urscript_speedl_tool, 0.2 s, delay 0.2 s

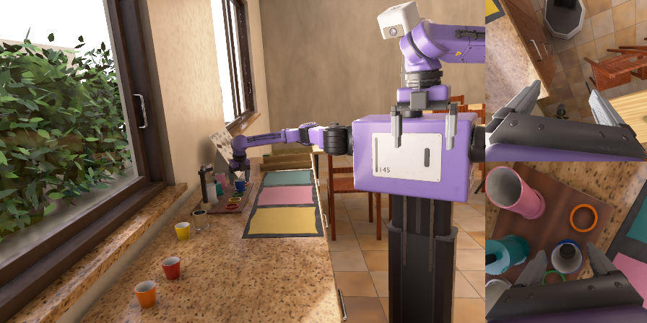R -67 481 1644, -11 97 23, 90 0 43, 76. L 382 168 731, 0 100 0, 78 0 -63, 94. Base. Camera 543, -2 23 97, 99 10 0

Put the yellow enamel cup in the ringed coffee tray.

speedl(in_tool([-0.035, -0.041, -0.182, 0.05, 0.01, -0.17]), a=5) # right
rq_move(49) # right
speedl(in_tool([0.000, 0.000, 0.000, 0.00, 0.00, 0.00]), a=5) # left
rq_move(0) # left
set_base([0.000, 0.000, 0.00])
